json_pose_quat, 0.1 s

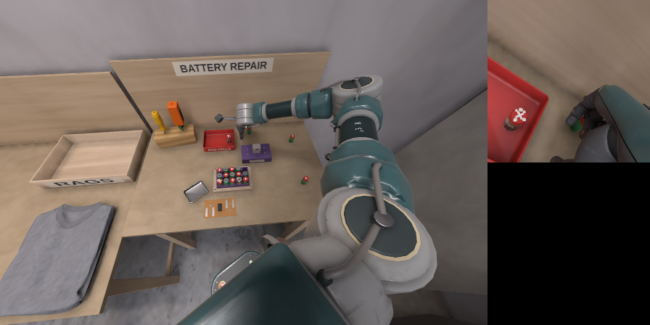R 584 -356 73, 1 1 -100, 85 -53 0, 27, tips 15 17 124, 15 76 125, 6 43 72, -10 41 62, -22 40 56. Base. Head -35 56. Camera 112 -45 656, 46 -31 -83, -57 -82 0
{"arm": {"position": [0.584, -0.356, 0.073], "rotation": [0.001, -0.875, -0.483, -0.004], "gripper": 0.027, "thumb": [0.015, 0.017, 0.124], "index": [0.015, 0.076, 0.125], "middle": [0.006, 0.043, 0.072], "ring": [-0.010, 0.041, 0.062], "little": [-0.022, 0.040, 0.056]}, "base": [0.000, 0.000, 0.000], "head": [-0.604, 0.979]}

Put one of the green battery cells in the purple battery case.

{"arm": {"position": [0.546, -0.407, 0.072], "rotation": [0.001, -0.938, -0.346, -0.003], "gripper": 0.028, "middle": [0.006, 0.043, 0.073], "ring": [-0.010, 0.041, 0.064], "little": [-0.022, 0.040, 0.058]}, "head": [-0.601, 0.978]}
